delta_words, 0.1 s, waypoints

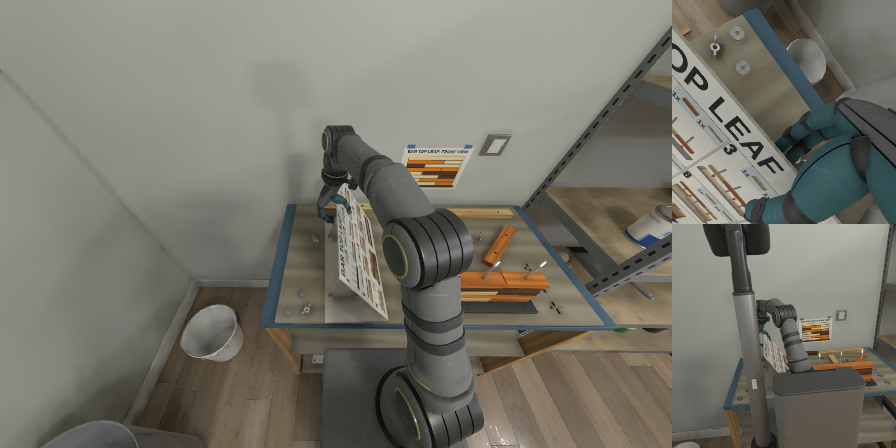R 11 450 455, 50 87 5, -86 50 -10, 44, tips 12 11 105, 18 67 105, 4 67 105. Base. Head 0 47. Camera 713, 0 73 68, 100 0 0

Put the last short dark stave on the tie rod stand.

R left 8 up 14 open 1t500500500i500500500m500500500 B500501500 E499500
